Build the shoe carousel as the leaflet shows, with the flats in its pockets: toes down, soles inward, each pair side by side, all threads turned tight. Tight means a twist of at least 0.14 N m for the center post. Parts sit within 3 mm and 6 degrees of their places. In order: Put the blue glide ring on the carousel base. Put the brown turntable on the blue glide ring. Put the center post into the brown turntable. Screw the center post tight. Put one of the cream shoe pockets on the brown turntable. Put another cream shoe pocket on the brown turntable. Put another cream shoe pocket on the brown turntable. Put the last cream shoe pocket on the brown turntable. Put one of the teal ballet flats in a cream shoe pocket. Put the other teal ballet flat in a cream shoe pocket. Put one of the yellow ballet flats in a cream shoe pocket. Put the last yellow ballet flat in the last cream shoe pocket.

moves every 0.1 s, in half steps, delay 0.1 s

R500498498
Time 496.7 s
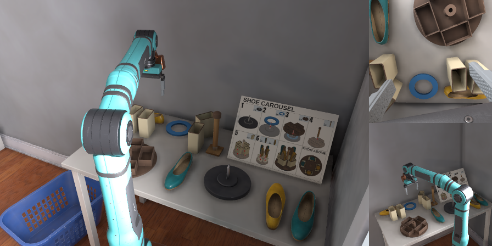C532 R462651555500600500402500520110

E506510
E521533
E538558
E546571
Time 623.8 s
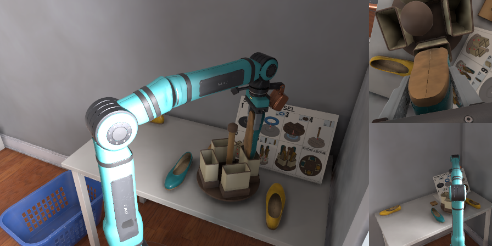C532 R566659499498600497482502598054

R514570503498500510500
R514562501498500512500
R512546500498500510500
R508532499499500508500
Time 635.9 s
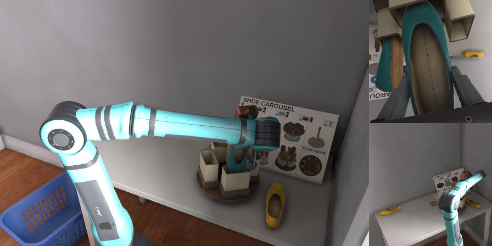C532 R550661475487565575401500483057

R501564482510500502500
R501558482512500502500
R501546484510500502500
R500532488508500501500
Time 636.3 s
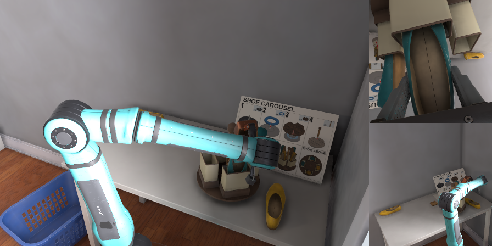C532 R551672473487561578401500483057

R499518492
hold
hold
hold
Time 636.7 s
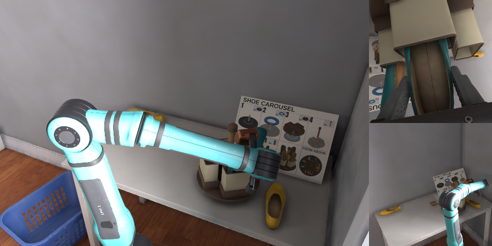C532 R551677471486558580401500483057

hold
R498498498
R498500498
R498504498
R498506498
R498506498
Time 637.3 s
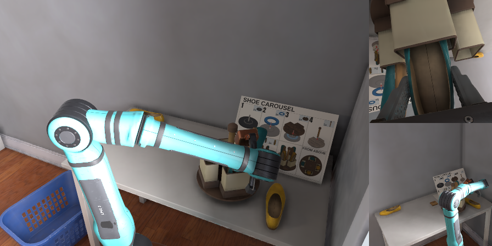C532 R551678471486558580401500483057

R498506498
R496506497
R496506499
R498506498
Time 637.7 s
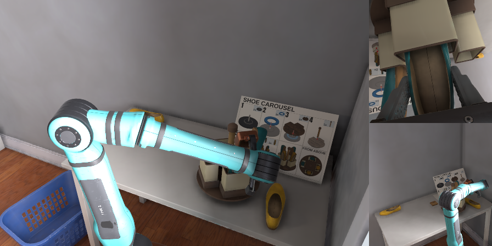C532 R551679471486558580401500483057

R498498498
hold
hold
hold
hold
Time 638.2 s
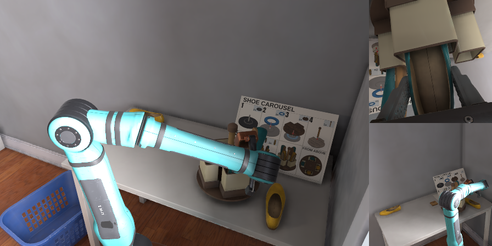C532 R551679471486558580401500483057

hold
R498498500500500500518
hold
hold
hold
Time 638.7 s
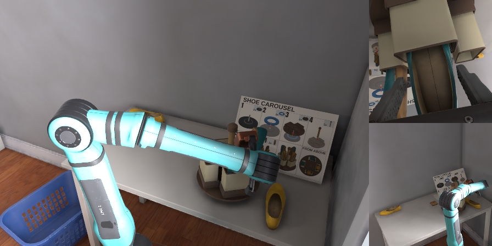C532 R551679472486558580401500483075

hold
hold
R498498498500500500483
hold
hold
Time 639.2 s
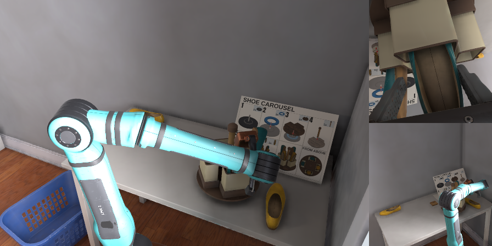C532 R551679472486558580401500483069

hold
hold
R498498498500500502517
hold
hold
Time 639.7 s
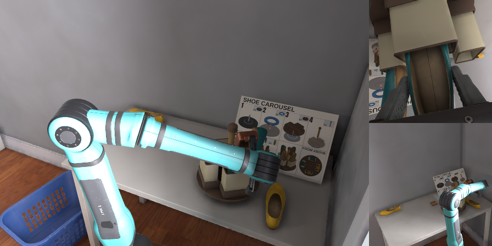C532 R551679472486558580401500483071

hold
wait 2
R501484482
R504472464
R509454439
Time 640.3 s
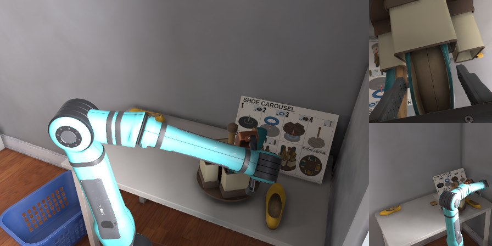C532 R551678470486558580401499483076

R511446425
R518452420498504500500
R528472422494510499500
R547512427488520498500
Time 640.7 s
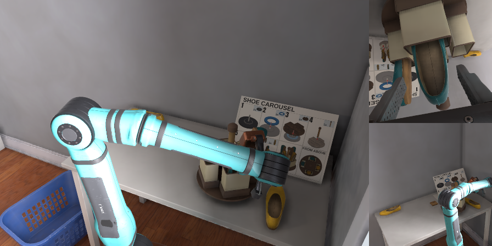C532 R554671459487559580401500484076

R567550433484530498500
R579588447480538500500
R585612461476544500500
R589624472474548501500
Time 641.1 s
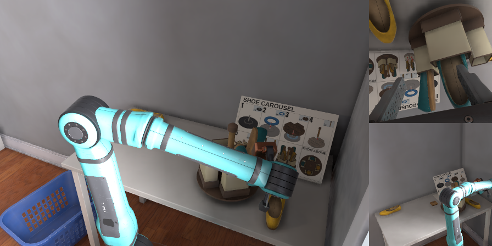C532 R564679449500565576400499501076

R589626477474548501500
R580616479478544502500
R566606482482534501500
R542584486488524501500
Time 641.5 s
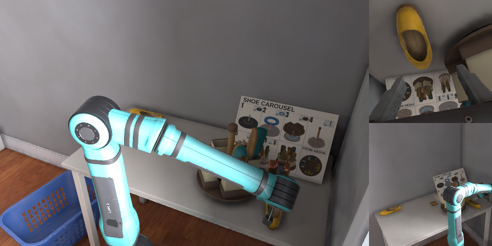C532 R579699445516575564403499526076

R521562492
R505536496
R499516498
hold
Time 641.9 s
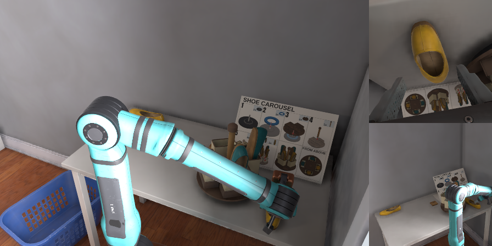C532 R583709444521577560406500533076

hold
hold
R500516506
R502536512
R505560521
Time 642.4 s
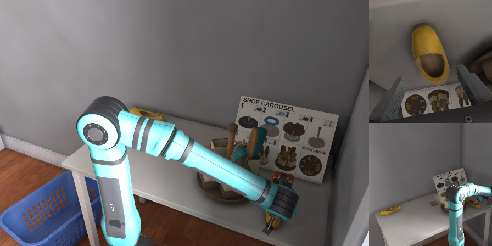C532 R583710444521577560406500533076

R508570523
R505564521
R504550518498498501500
R501528510
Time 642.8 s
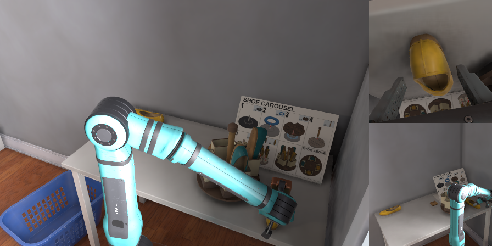C532 R584721448521577560406500533076

R499514504
hold
hold
hold
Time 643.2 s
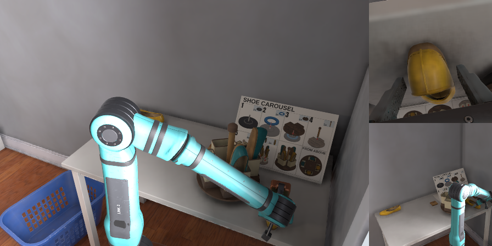C532 R584725449520578559405500532076

R497496499502500499497
R497496499502500499496
hold
R497498499500500500497
hold
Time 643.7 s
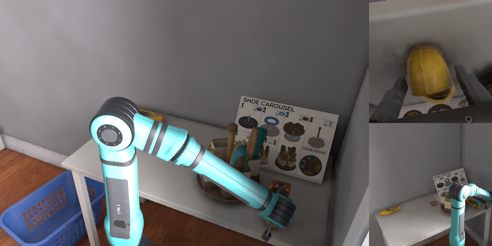C532 R584725449520578560405500532072

R499498498500500500497
hold
R499498498500500500497
hold
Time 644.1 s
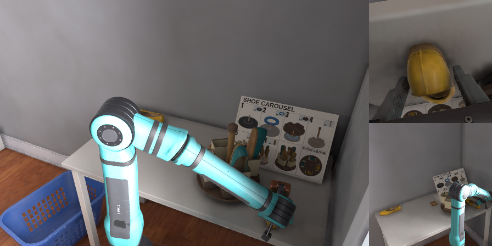C532 R584725449520578560405500532066

R497498499499500498497
hold
R497496499500500500497
hold
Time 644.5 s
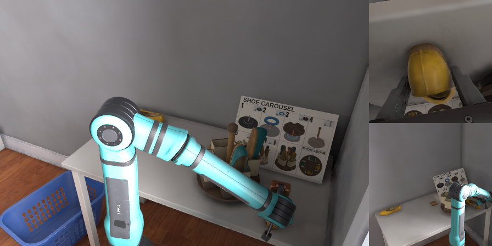C532 R584725449521578559405500532060

R497498499500500500497
R497498499
hold
hold
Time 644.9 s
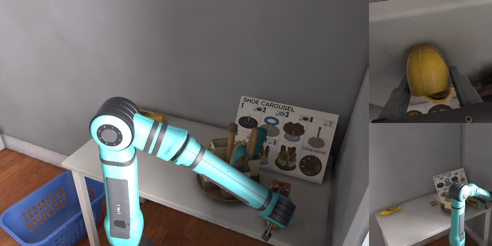C532 R584725449520578559405500532055

hold
R501482502
R502466506
R505440513
R505422521
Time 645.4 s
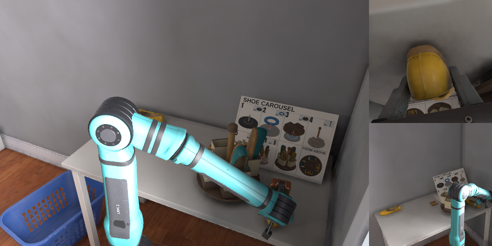C532 R585722450520578559405500532055

R509408533
R512406542
R516408552
R517416555
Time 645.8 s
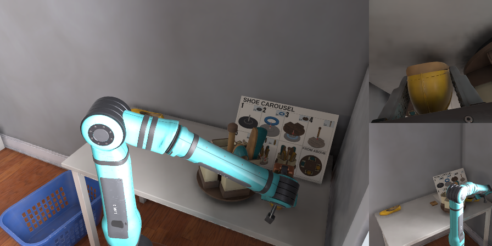C532 R586708455520578559405500533055

R516430554
R514446546
R510466530
hold
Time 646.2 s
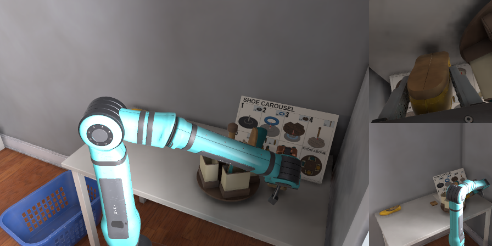C532 R589697464520578559405500532055

hold
hold
R497496499
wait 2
R497474499502500499490
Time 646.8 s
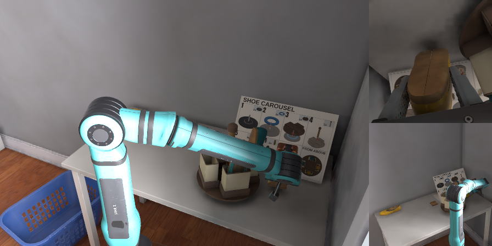C532 R590696465520578559405500532055

R499450503502500499490
R504420518500500500490
R509402539
R516388564
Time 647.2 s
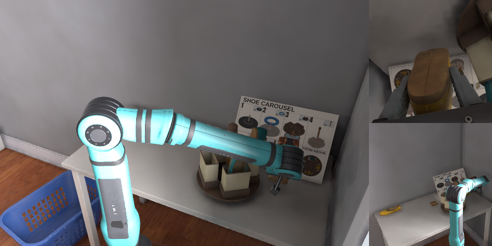C532 R590689467520578559405500533054

R520384582
R519384593498498501500
R516386600492494503500
R510390604485486505500
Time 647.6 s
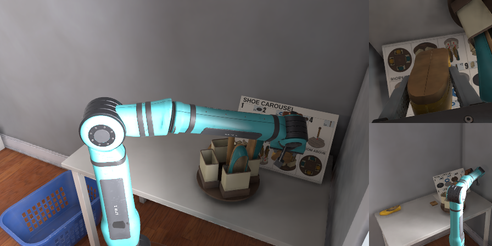C532 R594670480520579558405500532054

R503396609479482507500
R488404610473478506500
R471412612469476507500
R447424610465472507500
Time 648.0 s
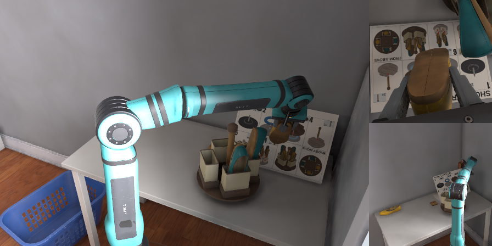C532 R594654498511587548403500522054

R422438604462472506500
R395456587460470505500
R374468568460470503500
R359474544462472501500
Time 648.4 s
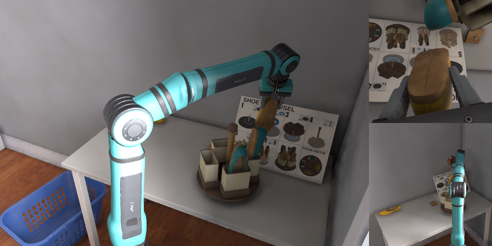C532 R581645515502596528400500506054

R353472522464474499500
R354470502466476498500
R360470487470478499500
R381484480476482498500
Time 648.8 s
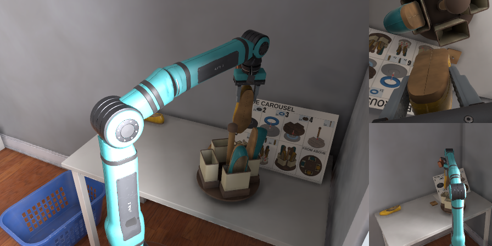C532 R558641519500600507400501491054

R406502478482486500500
R442520482
R469530489494494501500
R489526494498498500500
